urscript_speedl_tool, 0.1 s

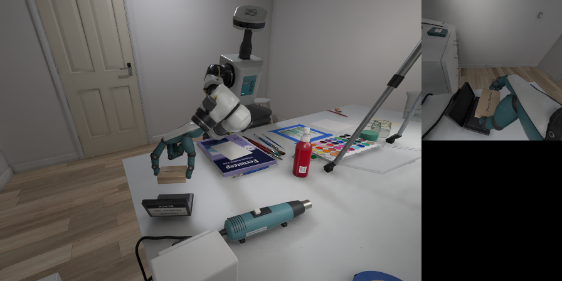R -109 271 444, -14 91 -39, -99 -10 12, 66, tips 16 6 124, 24 87 125, 6 88 125, -10 43 55, -22 42 50. Camera 1108, -2 39 92, 100 4 0

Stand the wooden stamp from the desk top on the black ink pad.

speedl(in_tool([-0.005, 0.006, 0.003, 0.00, 0.00, 0.00]), a=5)
rq_move(119)
set_thumb([0.000, 0.000, 0.000])
set_index([0.000, 0.000, 0.000])
set_middle([0.000, 0.000, 0.000])
set_ring([0.000, 0.000, 0.000])
set_little([0.000, 0.000, 0.000])
